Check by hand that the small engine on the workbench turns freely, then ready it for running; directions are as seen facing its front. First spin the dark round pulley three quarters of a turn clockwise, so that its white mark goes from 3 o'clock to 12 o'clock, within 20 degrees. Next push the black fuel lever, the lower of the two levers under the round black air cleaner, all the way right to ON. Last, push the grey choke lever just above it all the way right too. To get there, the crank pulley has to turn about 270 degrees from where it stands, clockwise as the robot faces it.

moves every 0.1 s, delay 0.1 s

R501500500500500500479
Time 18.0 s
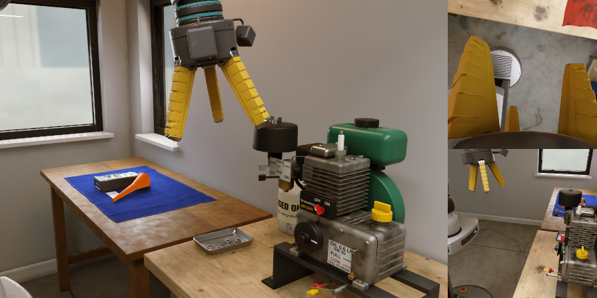C512 R499523390516599504586488450101e425474373

R502503502499494498500
R504506504498485496500
R506510507497475493500
R508514511495467490500
R509517513494462488500
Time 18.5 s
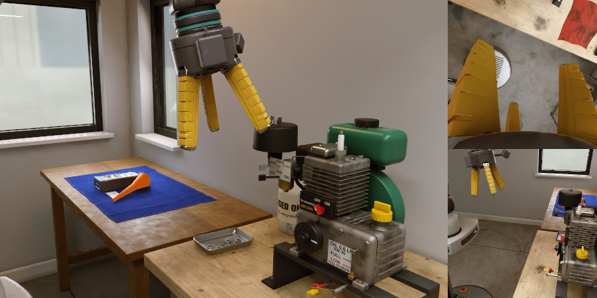C512 R501526392522597506595480475089e424474373

R510517513492461487500
R510516512491461487500
R509516513490462486500
R509516513489463486500
R509517513487463486500
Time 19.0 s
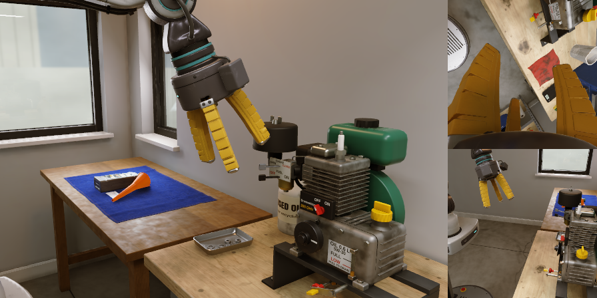C512 R505535399539591512579460546080e419473372

R510517513486463485500
R510517513485464484500
R509516513484465483500
R509516513483466483500
R509517513482467482500
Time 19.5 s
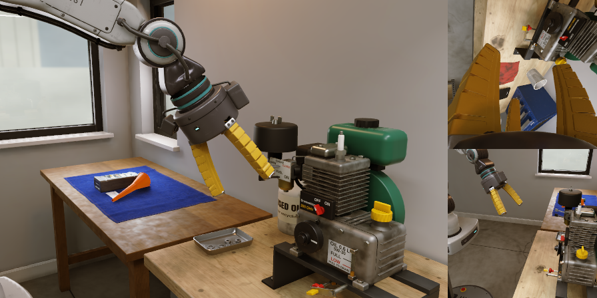C512 R510544406554582519519466592080e418473373

R510517513481467482500
R510517513480468481500
R510516513479469480500
R509517513478471480500
R509517513478472480500
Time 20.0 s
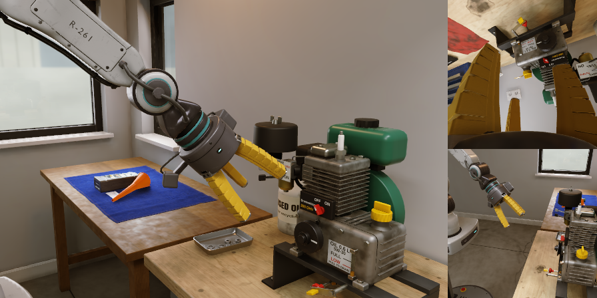C512 R515553413567569527457506590080e423474375

R510517513477473479500
R510516513476474478500
R510516513475475477500
R509517513474476477500
R509517513473478476500
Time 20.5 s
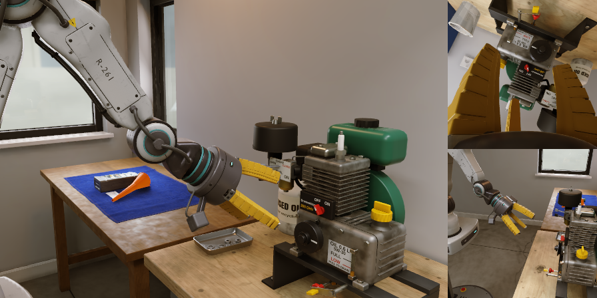C512 R520562420577554535436561547080e434477381

R510517513473479475500
R510517513473481475500
R509517513472482475500
R509516513471483474500
R510516513471485473500
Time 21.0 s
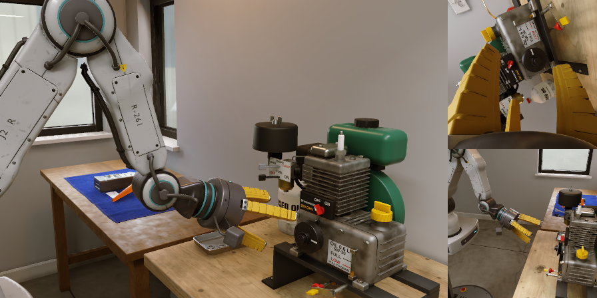C512 R525572427583537541466593485080e451486390

R510517513471486473500
R509517513471488473500
R509516512471490472500
R509516512471491472500
R509517513470493471500
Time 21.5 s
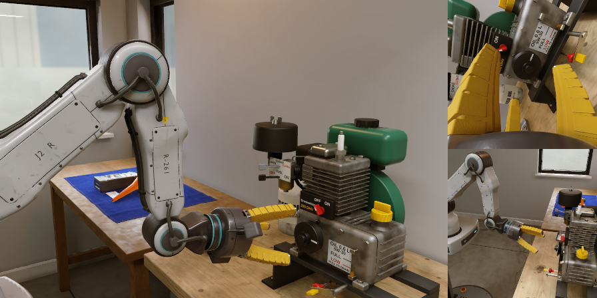C512 R530581434587517546520574435080e467503400

R509517513470494471500
R507515511474496475500
R505511508481498481500
R503506504489499489500
hold
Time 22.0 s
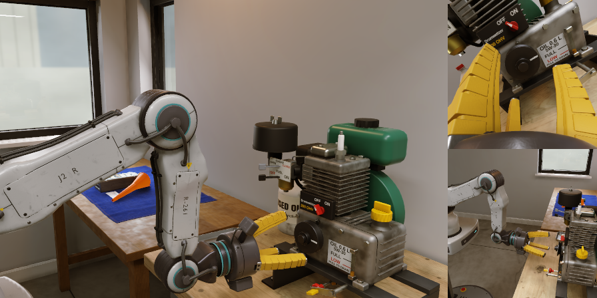C512 R533589440587500549548523415080e476521407

hold
R500500499500500500500
hold
R503500501
R513499507
R523500513
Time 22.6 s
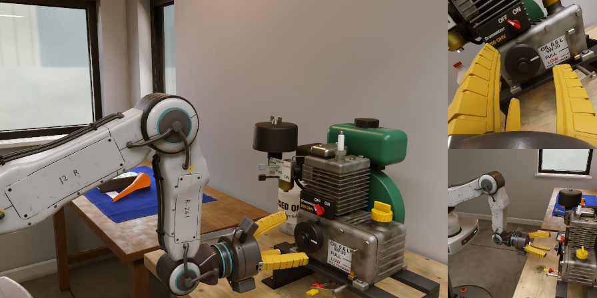C512 R535589441587500549548521415080e477523408

R526500515
R522500513
R514499508
R507500503
hold
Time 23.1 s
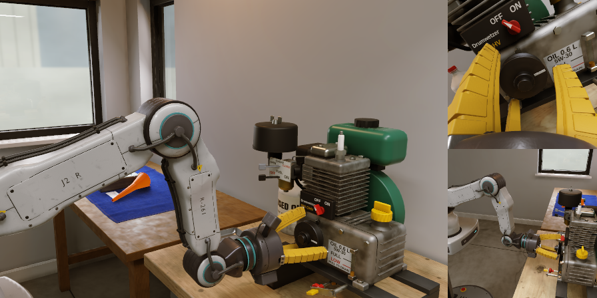C512 R545589447587500549548521415080e478524408

hold
R500499499500500500464
hold
hold
hold
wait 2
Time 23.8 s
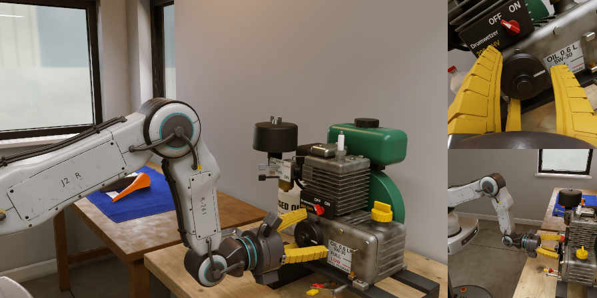C512 R546589447587500549548521415071e478524408

hold
hold
hold
hold
R500500501512500507500
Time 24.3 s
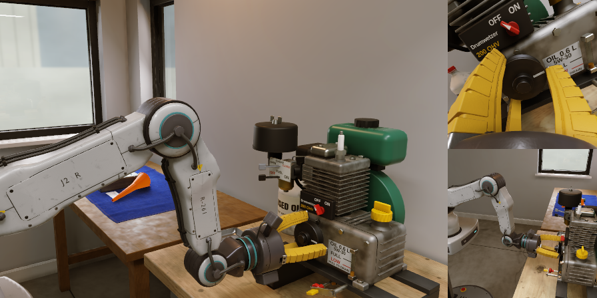C512 R546588447587500549548520415065e478524408

R500500501525500514500
R500501501537500521500
R499501501543500524500
R499501501547500526500
R500500501548500526500
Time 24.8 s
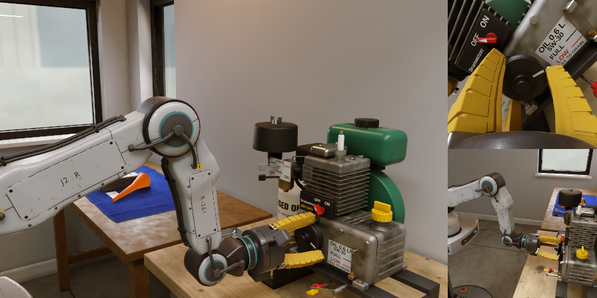C512 R546588447587501549535569437065e477524408

R500500502548500526500
R500500501548500526500
R500500501548500526500
R500500501548500526500
R500500501548500527500
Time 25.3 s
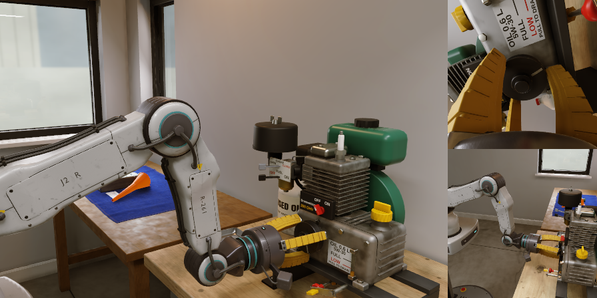C512 R546589447587501549490598516065e477524408

R500500501548500526500
R499500501548500526500
R499501501548500526500
R499500501548500526500
R500500501548500526500
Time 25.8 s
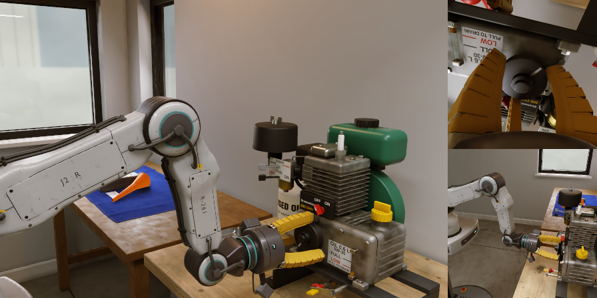C512 R546588447587501549454536581065e477524408

R500500502548500526500
R500500502548500526500
R500500501548500526500
R500500501548500526500
R500500501548500526500
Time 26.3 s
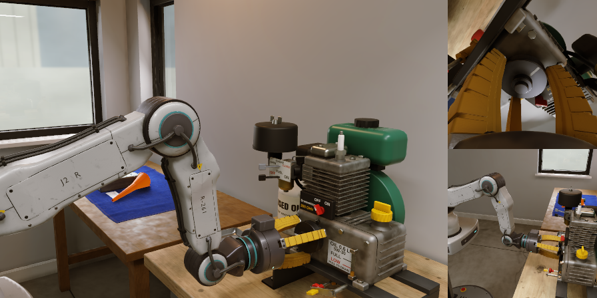C512 R546589447587501549461441570065e477524408

R500500501548500526500
R499500501548500526500
R499500501548500526500
R499500501547500526500
R500500501546500525500
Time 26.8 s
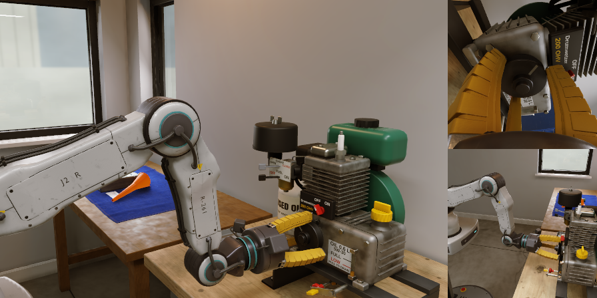C512 R546588447587500549504400494065e477524408

R500500501538500521500
R500500502527500514500
R500500502514500507500
hold
R500500501
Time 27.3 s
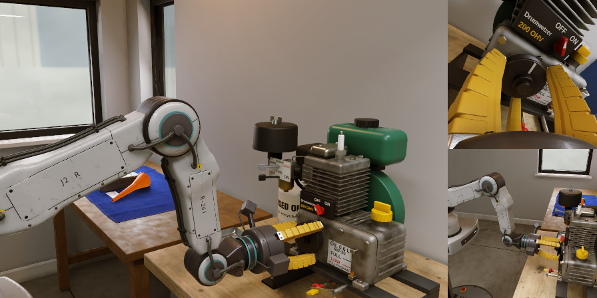C512 R546589447587501549533425443065e477524408

hold
R500500501501500499510
R500500501501500499505
hold
hold
hold
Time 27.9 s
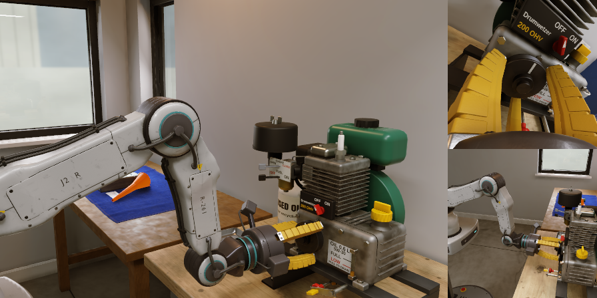C512 R546589447587500549533426442066e477524408

hold
R499500498500500500500
R490500493
R479498489500500500460
R469495492500498500460
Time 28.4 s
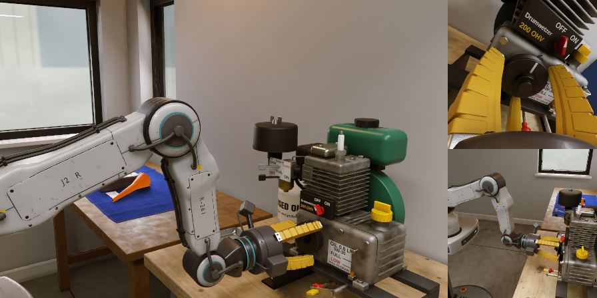C512 R544589446587500549533426442070e477524408

R462492500501496500460
R462488511501494500460
R465484521501493501460
R469481528502492501460
R472480531502491501467
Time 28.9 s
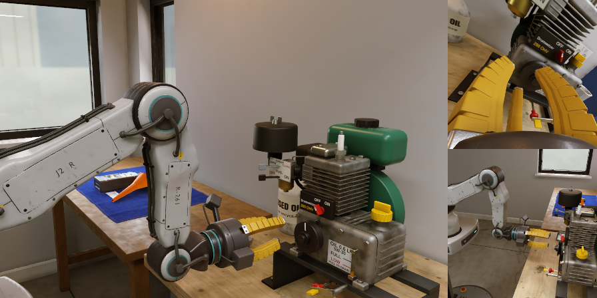C512 R526584449583500556538427444033e471517412

R476479533501492501500
R481477534501492501500
R488474534501493501500
R495473533501494501500
R503477524
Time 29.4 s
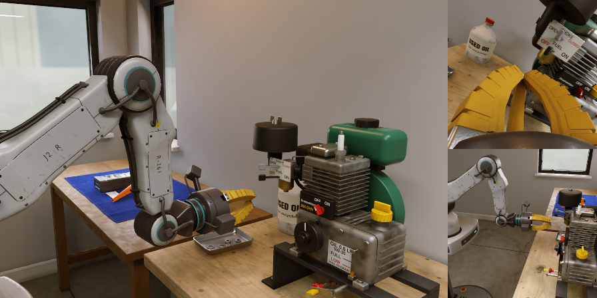C512 R515572466574500567547429448001e460506415

R508484513
R506491505
hold
hold
hold
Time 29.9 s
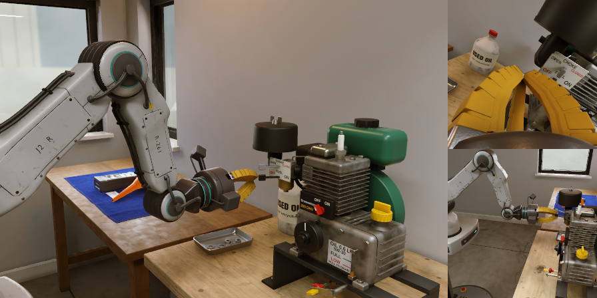C512 R516564473572501569549429449001e456502414

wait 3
R501500498
hold
R501500499
hold
hold
R503500492501501500500
R506500485501503500500
